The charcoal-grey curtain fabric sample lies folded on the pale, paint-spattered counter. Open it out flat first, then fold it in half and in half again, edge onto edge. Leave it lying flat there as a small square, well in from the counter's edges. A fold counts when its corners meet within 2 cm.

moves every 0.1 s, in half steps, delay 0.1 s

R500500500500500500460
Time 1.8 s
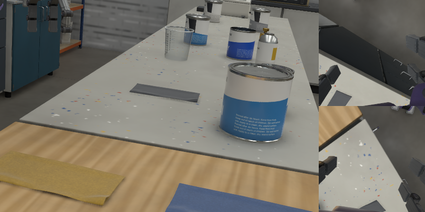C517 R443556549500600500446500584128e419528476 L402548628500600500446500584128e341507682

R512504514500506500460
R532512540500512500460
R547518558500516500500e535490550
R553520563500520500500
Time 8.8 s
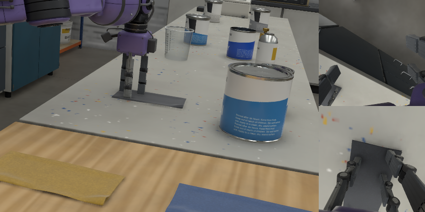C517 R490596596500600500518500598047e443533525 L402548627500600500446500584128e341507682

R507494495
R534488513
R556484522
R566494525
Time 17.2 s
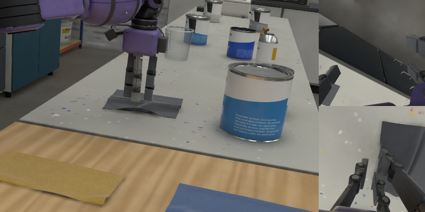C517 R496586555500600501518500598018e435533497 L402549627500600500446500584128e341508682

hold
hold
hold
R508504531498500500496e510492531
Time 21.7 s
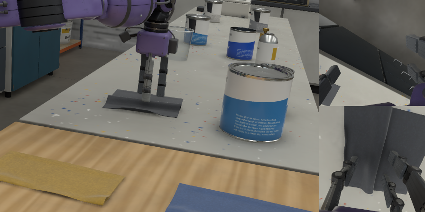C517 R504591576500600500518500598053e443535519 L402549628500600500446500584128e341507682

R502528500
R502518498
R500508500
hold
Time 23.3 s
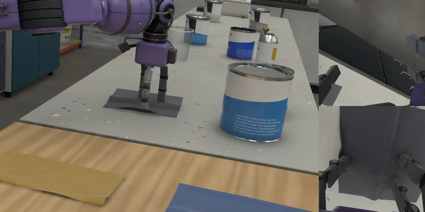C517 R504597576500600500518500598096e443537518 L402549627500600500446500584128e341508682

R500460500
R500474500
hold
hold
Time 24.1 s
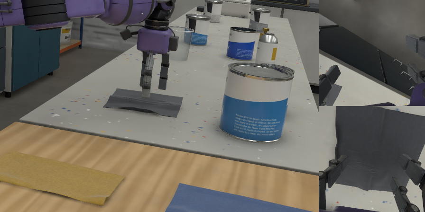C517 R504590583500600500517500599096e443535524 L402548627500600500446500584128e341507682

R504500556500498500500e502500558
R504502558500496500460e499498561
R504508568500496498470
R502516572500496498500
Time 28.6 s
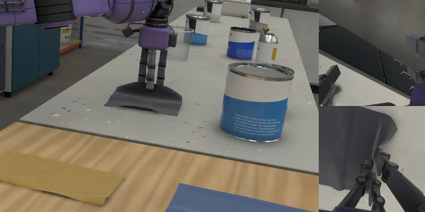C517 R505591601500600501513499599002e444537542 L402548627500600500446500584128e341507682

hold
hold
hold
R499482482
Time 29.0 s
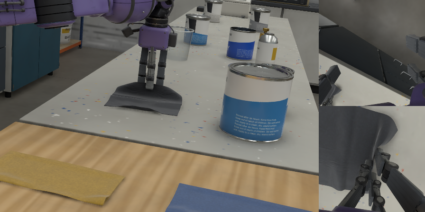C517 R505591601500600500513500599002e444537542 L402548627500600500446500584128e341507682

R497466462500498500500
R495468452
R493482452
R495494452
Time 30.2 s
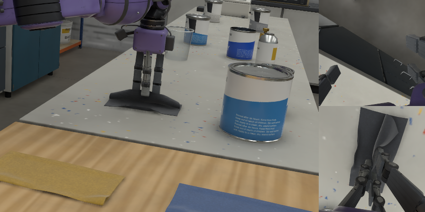C517 R502590574500600500512500599002e442534515 L402548627500600500446500584128e341507682

R499536490
R499524494
hold
R500500500
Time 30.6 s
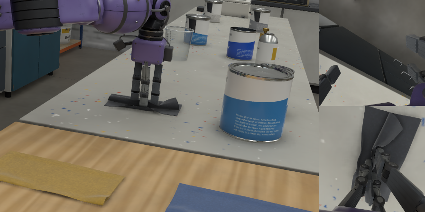C517 R501596572500600500512500599002e441536512 L402549627500600500446500584128e341507682

hold
hold
hold
hold
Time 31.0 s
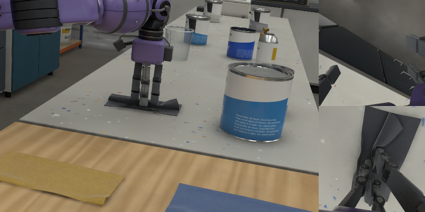C517 R501596572500600500512500599002e441536512 L402549628500600500446500584128e341507682

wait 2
R500500500500500500516
R500498500
R500496500
R500494498
R499494494
R498492488
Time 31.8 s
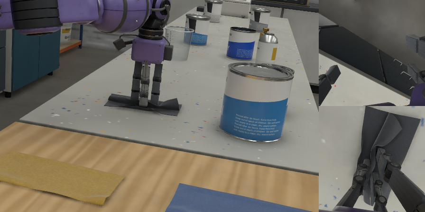C517 R501595572500600500512500599016e441536512 L402549628500600500446500584128e341507682

R498490484
R497486480
R499484480
R499478482
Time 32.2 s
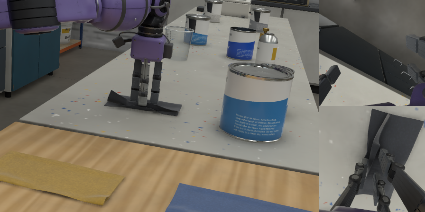C517 R501593568500600500512500599018e440535509 L402549627500600500446500584128e341507682

R498472486
R499468492
R499470496
R500482498
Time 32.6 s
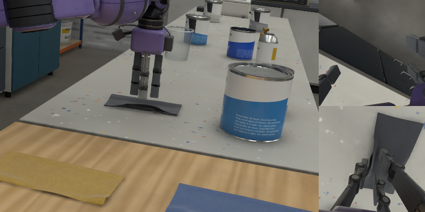C517 R500587565500600501512499599018e439534507 L402548627500600500446500584128e341507682

hold
hold
hold
R487502510500530500532
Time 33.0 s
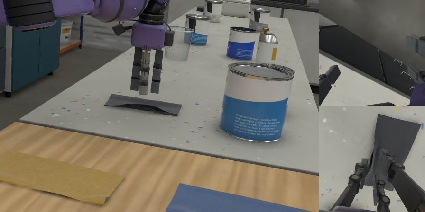C517 R500585565500600500512500599018e439533508 L402549627500600500446500584128e341507682

R474502518502562500500e495490491
R469504523502578500500e492488489
R465504523502584500500
R463510525502590500500
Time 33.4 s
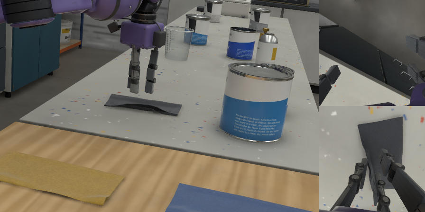C517 R495585569501600501555499584021e438531506 L402548627500600500446500584128e341507682

R463512525504592499500
R465514523502590500500
R465516523502588500500e498494498
R467518523502582498500e498490502
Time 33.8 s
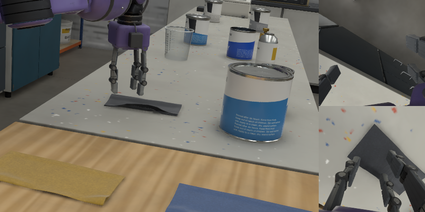C517 R487588574503600501595497530050e438532504 L402548627500600500446500584128e341507682

R470518518500572498500
R483518510500542500500
R495520505
R500518500500502502500
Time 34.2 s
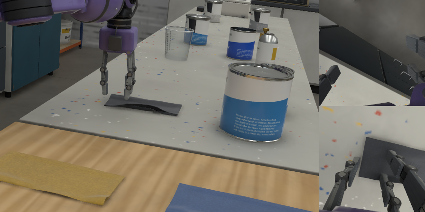C517 R482592578505600500599495489050e437531505 L402548628500600500446500584128e341507682

R500514500
R500508500
hold
hold
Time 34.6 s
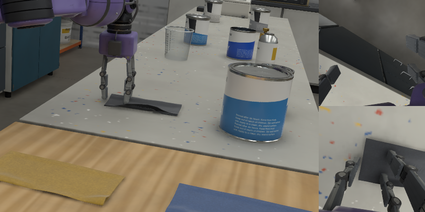C517 R482595578504600500599496489050e438532505 L402548627500600500446500584128e341507682

hold
R502500502
hold
R500502502
R500504502
R500506502
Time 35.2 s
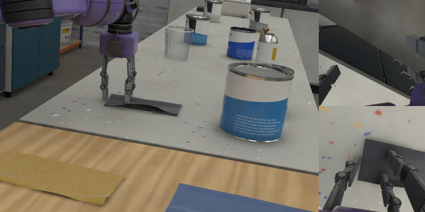C517 R482595578504600500599496489050e438532505 L402549628500600500446500584128e341507682

R500504500
R500504500
R500504500
R500504500
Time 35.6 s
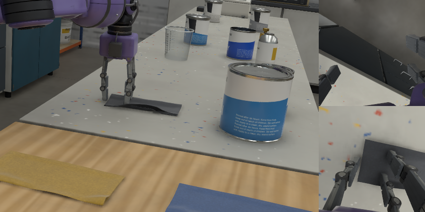C517 R482596578504600500599496489050e438532505 L402548628500600500446500584128e341507682

R500504500
R500506500
R500508500
R500510500
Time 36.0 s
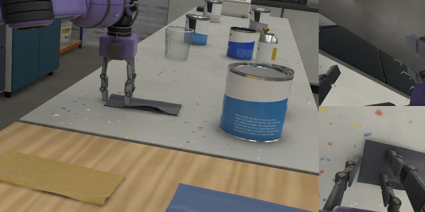C517 R482596578504600500599496489050e438532505 L402548627500600500446500584128e341507682

R502500500
hold
R500502500
hold
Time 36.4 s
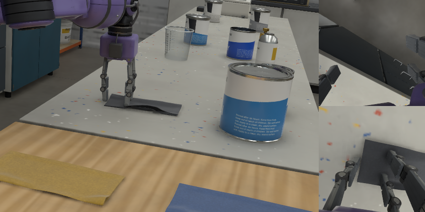C517 R483596578504600500599496489050e438532505 L402549628500600500446500584128e341507682

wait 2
R500502500500500500460
R500504500500500498460
R500504500500500498460
hold
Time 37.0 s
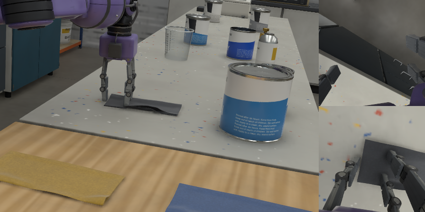C517 R482596578504600500599496489049e438532505 L402548627500600500446500584128e341507682

R502506500502500500490
R500504500500500500491
R500502498500500500495
hold
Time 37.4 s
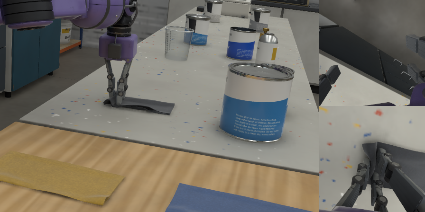C517 R482597578504600500599496489010e438532505 L402548627500600500446500584128e341507682

R504494499501500506500
R508488499501500508500
R516478500501500506500
R518474497
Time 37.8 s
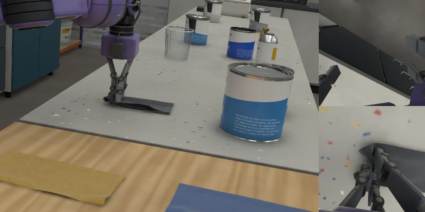C517 R483595578501600500599499488001e438532506 L402549627500600500446500584128e341507682

R512480500
hold
R500500500
hold
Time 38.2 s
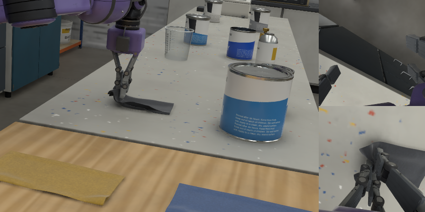C517 R486591578500600500599500489001e439532508 L402548627500600500446500584128e341507682

R502498500500502500500
R510484499500504500500
R520472497500506500500
R528474496
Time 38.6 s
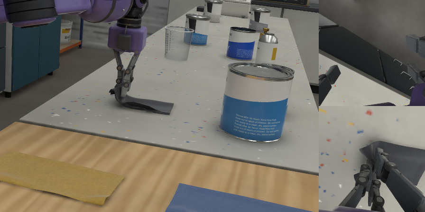C517 R487589577500600500599500487001e439531508 L402548627500600500446500584128e341507682

R532484496500502500500
R534494497
R536498497
R536502495
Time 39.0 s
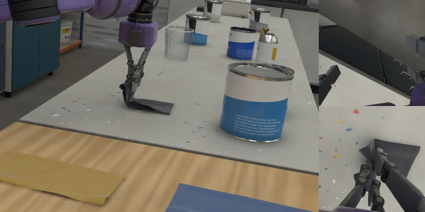C517 R494586577500600500599500485001e440531512 L402549627500600500446500584128e341507682

R534506495
R532512496
R530516498
R524520499
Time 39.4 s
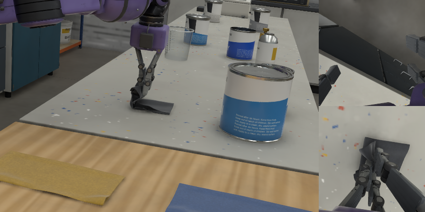C517 R501588576500600500599500485001e441533516 L402548627500600500446500584128e341507682

R520524497
R514530498e503504508
R508532499
R502520500
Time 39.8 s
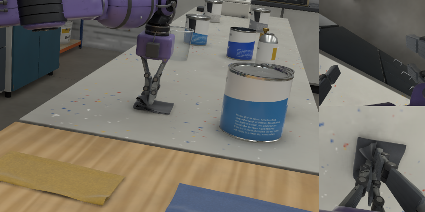C517 R505594575500600500599500485001e442535519 L402548627500600500446500584128e341507682

R500508500
hold
hold
R500498500500500500517
R502496500
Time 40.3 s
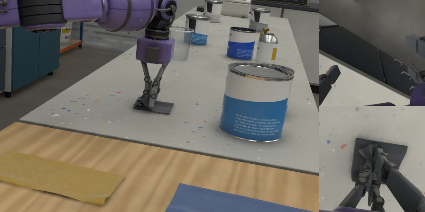C517 R505595575500600500599500485001e443535519 L402548628500600500446500584128e341507682

R504494499
R506494499
R510492499
R516492500
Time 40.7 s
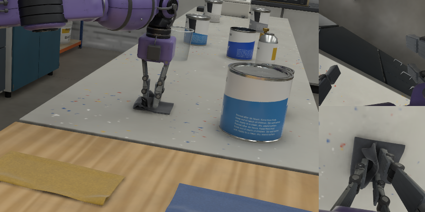C517 R506594575500600500599500485018e443535519 L402549628500600500446500584128e341507682

R520488499
R522486499
R522480497
R520474497
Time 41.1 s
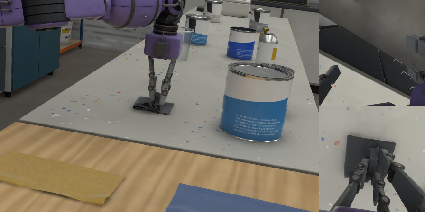C517 R511591575500600500599500485018e443535523 L402549627500600500446500584128e341507682

R514466498
R508464501
R504476499
hold
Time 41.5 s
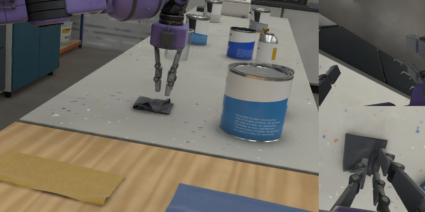C517 R514584574500600501599500485018e443534528 L402548628500600500446500584128e341507682

R500500500
hold
R498500500500500500494
R480506501500498498500
R460512500499498494500
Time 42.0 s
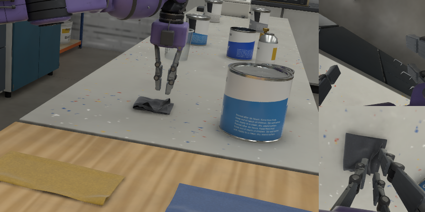C517 R513584574500600500599500485018e443533528 L402549628500600500446500584128e341507682

R449524497499498494500
R449534499501496496500
R470542500e496504468
R490542499
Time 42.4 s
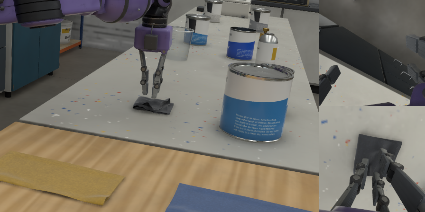C517 R504589574505600500599495488012e441533515 L402548627500600500446500584128e341507682

R500532500
R502522500
hold
R500504500
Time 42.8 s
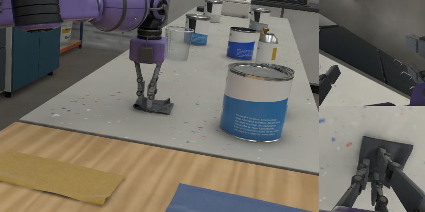C517 R502596574505600500599495488012e441535513 L402548627500600500446500584128e341507682

hold
hold
R506504499500500500540
R512504498500500500540
R518504497500500500540
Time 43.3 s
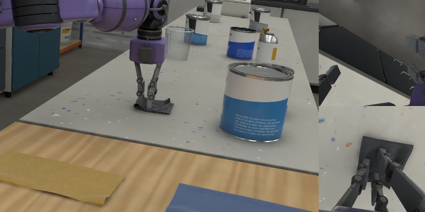C517 R503596574505600500599495488012e441535514 L402548627500600500446500584128e341507682

R522504497500500500540
R524508499500500500540
R524512497500500500540
R524510497500500500523
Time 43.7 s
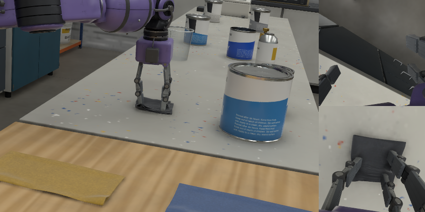C517 R507596574505600500599496487064e442536517 L402548627500600500446500584128e341507682

R522508497
R516506500
R510504499
R506494499
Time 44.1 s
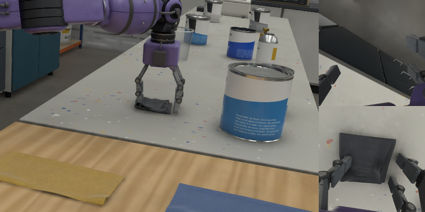C517 R511597573504600501599496487089e443537520 L402548627500600500446500584128e341507682

R504478499
R500452500
R498434500
R498454500e497478508
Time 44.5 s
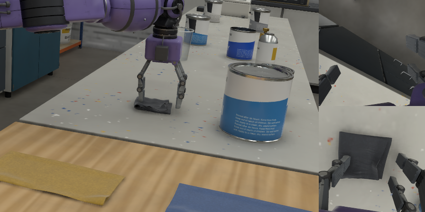C517 R512592573504600500599496487089e443535521 L403549628500600500446500584128e341508682

R500486500
R502502500
hold
R498500500500500500460
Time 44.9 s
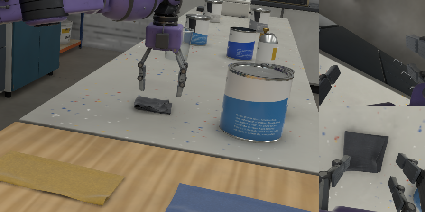C517 R512586573505600500599496488089e442533522 L402549627500600500446500584128e341507682

R493502505500498500460
R490506512500498500460
R488508514500498502500
R488508514
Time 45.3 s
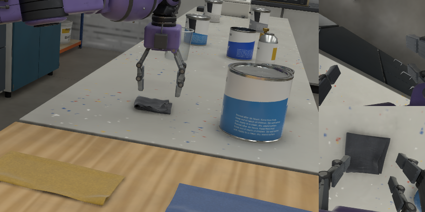C517 R511587574505600500599495488088e442533522 L402548627500600500446500584128e341507682

R486508514500498500460
R486508512500498500460
R488506512500498502468
R488510512500498502500
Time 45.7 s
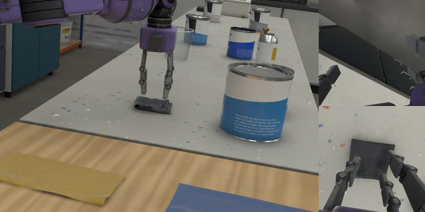C517 R508588577504600500599496490049e442533521 L402548628500600500446500584128e341507682

R491526509
R498538502
R502534500
R500522500
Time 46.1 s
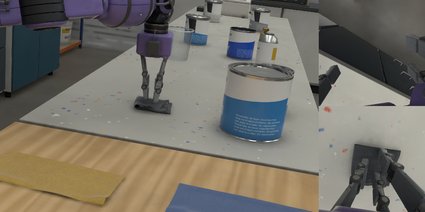C517 R506593579503600500600497491016e443535521 L402548628500600500446500584128e341507682

hold
hold
hold
hold
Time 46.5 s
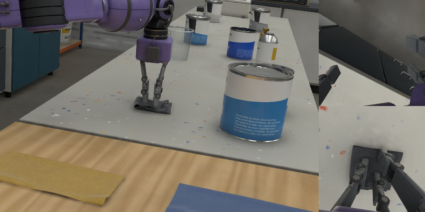C517 R506596579503600500600497491016e443536521 L402548627500600500446500584128e341507682

R506504499500498500540
R514504498500498500540
R520504499500500500540
R524506499500502500540
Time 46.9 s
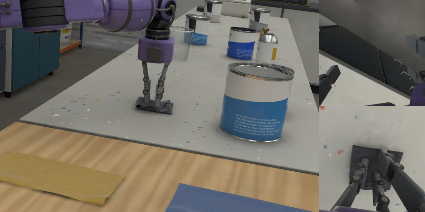C517 R508596579503600501600497491017e443536522 L402548627500600500446500584128e341507682

R524508497500500500540
R522510499498500500538
R518508497
R512506498
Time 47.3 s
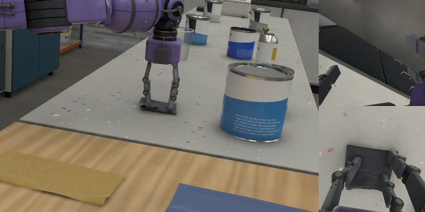C517 R512596579503600500600497491060e444538526 L402548627500600500446500584128e341507682

R508494497500500498500e498492502
R502476500e496482503
R500454500
R498442500
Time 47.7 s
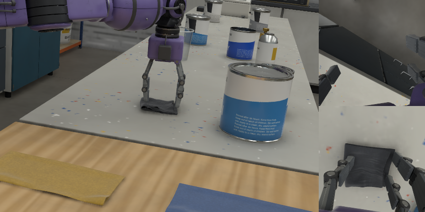C517 R513593578503600500600497491074e444536528 L402548627500600500446500584128e341507682

R500462500
hold
R500500500
R500500500
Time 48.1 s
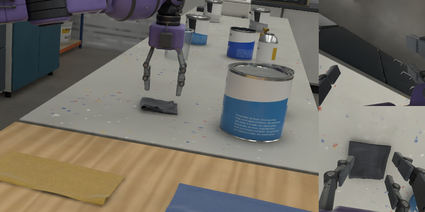C517 R513586578503600500600497491074e443533529 L402549627500600500446500584128e341507682

R498496500500498500540
R490482497500494500540
R479464493500488502540
R460452489500480502540
